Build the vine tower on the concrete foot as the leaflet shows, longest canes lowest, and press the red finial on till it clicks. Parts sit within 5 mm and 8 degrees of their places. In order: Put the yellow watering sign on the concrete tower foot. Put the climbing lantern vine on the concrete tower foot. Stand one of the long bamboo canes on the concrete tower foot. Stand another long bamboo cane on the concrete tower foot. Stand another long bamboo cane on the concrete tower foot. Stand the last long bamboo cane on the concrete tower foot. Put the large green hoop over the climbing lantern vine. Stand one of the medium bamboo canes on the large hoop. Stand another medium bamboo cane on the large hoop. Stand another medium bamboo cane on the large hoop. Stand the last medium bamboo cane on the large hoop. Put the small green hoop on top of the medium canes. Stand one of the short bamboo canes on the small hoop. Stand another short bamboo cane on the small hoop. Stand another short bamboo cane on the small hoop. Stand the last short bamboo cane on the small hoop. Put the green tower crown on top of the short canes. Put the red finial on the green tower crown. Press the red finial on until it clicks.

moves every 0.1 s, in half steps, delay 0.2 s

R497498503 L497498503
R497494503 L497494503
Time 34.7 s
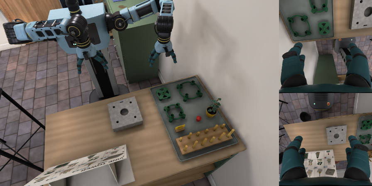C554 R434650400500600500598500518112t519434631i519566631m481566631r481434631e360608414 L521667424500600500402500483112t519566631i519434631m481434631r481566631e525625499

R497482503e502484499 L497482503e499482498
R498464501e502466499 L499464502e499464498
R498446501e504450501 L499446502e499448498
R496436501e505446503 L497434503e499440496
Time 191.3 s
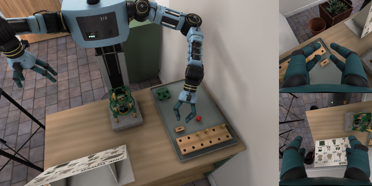C554 R391626362500600500599500517112t519434631i519566631m481566631r481434631e335597407 L544690347481571432404499527022t519519631i519481631m481480631r481520631e560640460

L581580479499452498500
L556588486499464498500
L531588491499478498500m500501500
L510580497
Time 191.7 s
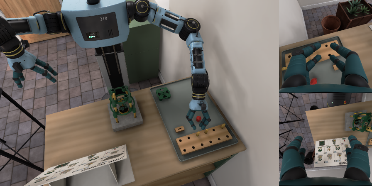C554 R391626362500600500599500517112t519434631i519566631m481566631r481434631e335597407 L562702342501571429400499498022t519519631i519481631m481480631r481520631e558644456

L500566500
L496540501
L496518501500498500500
hold
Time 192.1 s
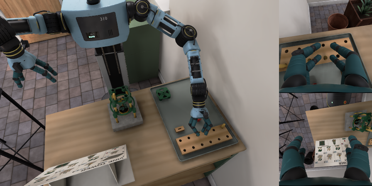C554 R391626362500600500599500517112t519434631i519566631m481566631r481434631e335597407 L567717341508571430401500489022t519519631i519481631m481481631r481520631e553650451

hold
hold
L498500499t500495500i500505500m500505500r500496500
L498502499
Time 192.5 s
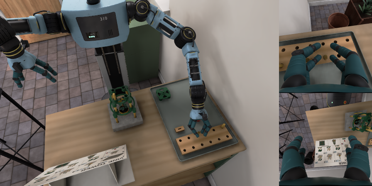C554 R391626362500600500599500517112t519434631i519566631m481566631r481434631e335597407 L567719341508571430401500488022t519519631i519481631m481481631r481520631e553652451

Lt500495500i500505500m500505500r500496500
L496500501t500495500i500505500m500505500r500496500
Lt500495500i500505500m500505500r500496500
Lt500495500i500505500m500505500r500496500
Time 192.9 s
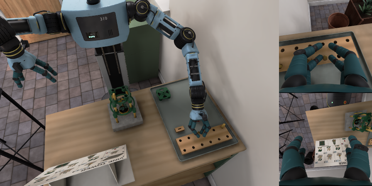C554 R391626362500600500599500517112t519434631i519566631m481566631r481434631e335597407 L567720340508571430401500488013t519514631i519485631m481486631r481516631e552652450

Lt500495500i500505500m500501500r500501500
Lt500495500i500505500r500501500
Lt500495500i500505500m500500499
L499494502t500499499i500503499m500505498r500496499
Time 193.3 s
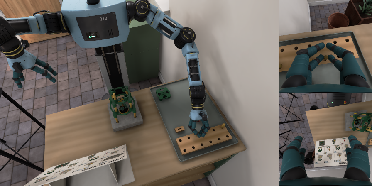C554 R391626362500600500599500517112t519434631i519566631m481566631r481434631e335597407 L567720341508571430401500488001t519508631i519491631m481488632r481515631e552652450

L499478502t500496497i500507496m500510496r500490497
L499456502t500499498i500504497m500507498r500494498
L493434504500502500500i500503498
L484418509500508500500
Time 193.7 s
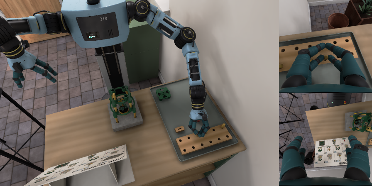C554 R391626362500600500599500517112t519434631i519566631m481566631r481434631e335597407 L567718341508571430401500488000t519506630i519493631m481489631r481513631e552652450

L457410518500518500500e527456530
L433406527500528500500e529450536
L408410536500536500500
L395420542501540502500
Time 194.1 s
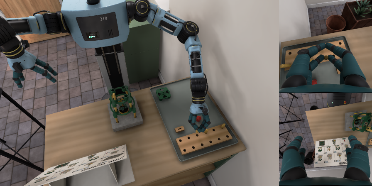C554 R391626362500600500599500517112t519434631i519566631m481566631r481434631e335597407 L563704342505571429400500494000t519507630i519493630m481489631r481514631e556646454

L386430545501542502500
L382438546501542502500
L380442546501540502500
L380444546501540502500
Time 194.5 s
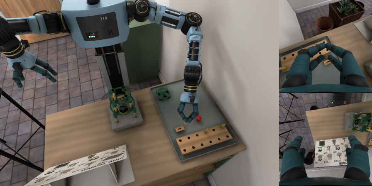C554 R391626362500600500599500517112t519434631i519566631m481566631r481434631e335597407 L545691349489571430401501516000t519507630i519493630m481490631r481514631e561639462

L380442546501540502500
L380442546500542500500
L378442547500542500500
L378444547501542502500
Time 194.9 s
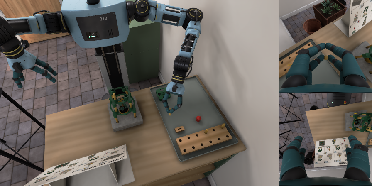C554 R391626362500600500599500517112t519434631i519566631m481566631r481434631e335597407 L524681357473571434408501538000t519507630i519493630m481490631r481514631e562635466

L378444547501542502500
L380444544501542502500
L380442544501540502500
L380444546501540502500e489506453
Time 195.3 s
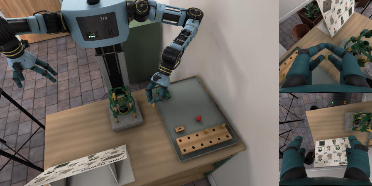C554 R391626362500600500599500517112t519434631i519566631m481566631r481434631e335597407 L504671365459571443419501559000t519507630i519493630m481490631r481514631e562634465

L378444547501540502500
L378444547500542500500
L376448547500542500500
L378454545500540500500
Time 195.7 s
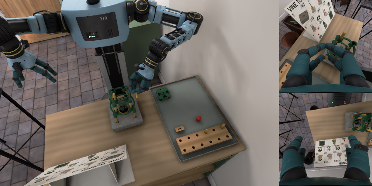C554 R391626362500600500599500517112t519434631i519566631m481566631r481434631e335597407 L483662373446571454435500576000t519507630i519493630m481490631r481514631e560635458

L381470544501538502500
L391488541501534502500
L420514533501524502500
L450528522501514502500
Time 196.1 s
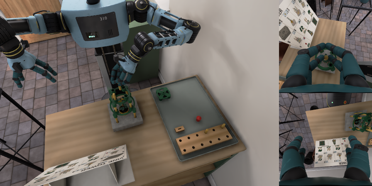C554 R391626362500600500599500517112t519434631i519566631m481566631r481434631e335597407 L462655380437571468454500589000t519507630i519493630m481490631r481514631e555638445

L479528512
L493514506500504500500
L499504504500502500500
hold
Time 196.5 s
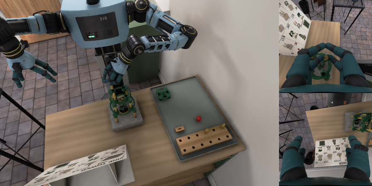C554 R391626362500600500599500517112t519434631i519566631m481566631r481434631e335597407 L453659384434571473462500593000t519507630i519493630m481490631r481514631e551641439

L501500502
hold
L503504497502500501500
L505510495504500501500e499496498
L505518495506500500500
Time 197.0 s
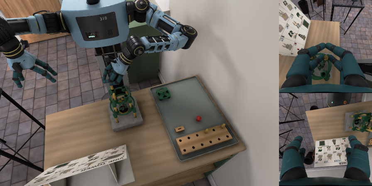C554 R391626362500600500599500517112t519434631i519566631m481566631r481434631e335597407 L453659384434571474463500593000t519507630i519493630m481490631r481514631e551641439

L503524497
L502530501
L501532502
L501524502500500500500
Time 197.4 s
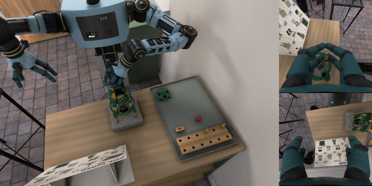C554 R391626362500600500599500517112t519434631i519566631m481566631r481434631e335597407 L454662383434571476463497593000t519507630i519493630m481490631r481514631e551641439

hold
hold
hold
L501498502
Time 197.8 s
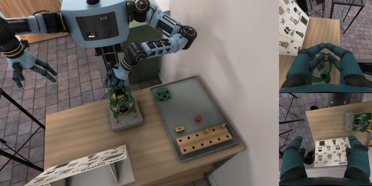C554 R391626362500600500599500517112t519434631i519566631m481566631r481434631e335597407 L454666383434571476463497593000t519507630i519493630m481490631r481514631e551643439

L501496502t500502500i500499500m500502499r500497499
Lt500508501i500493501m500496500r500502500
Lt500512501i500488501m500492500r500505500
Lm500492500r500505500
L499496504
L501478504
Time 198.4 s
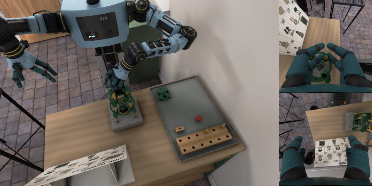C554 R391626362500600500599500517112t519434631i519566631m481566631r481434631e335597407 L454666382434571476463496593009t519513631i519488631m481486631r481515631e551643439

L504458501m500499500
L520450497500498500500
L543458490500496500500
L578484480500490500500
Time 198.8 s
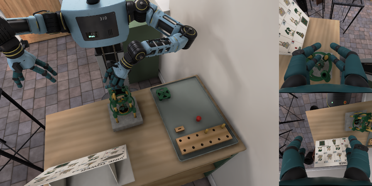C554 R391626362500600500599500517112t519434631i519566631m481566631r481434631e335597407 L454663383434571476463497593022t519519631i519481631m481481631r481519631e551642439

L606508470498486501500
L623530465498482501500
L627542464498480501500
L626548467500478500500
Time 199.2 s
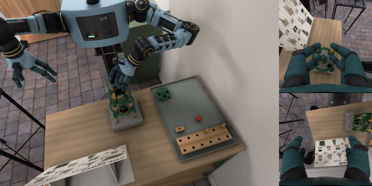C554 R391626362500600500599500517112t519434631i519566631m481566631r481434631e335597407 L465659379435571473459497591022t519519631i519481631m481481631r481519631e555639445

L625550465499476498500
L625550465499472498500
L625550465499470498500
L626550467499468498500
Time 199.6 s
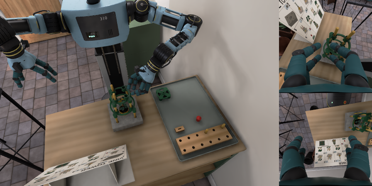C554 R391626362500600500599500517112t519434631i519566631m481566631r481434631e335597407 L487666372438571465448497585022t519519631i519481631m481481631r481519631e560637457

L626550467497468497500
L626550467497466497500
L623550465499464498500
L623550465499462498500
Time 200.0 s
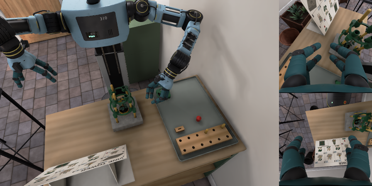C554 R391626362500600500599500517112t519434631i519566631m481566631r481434631e335597407 L509675366446571454433497574022t519519631i519481631m481481631r481519631e562636464

L623548465499460498500e499502498
L623550465499458498500
L623548465499456498500
L621550466499454496500
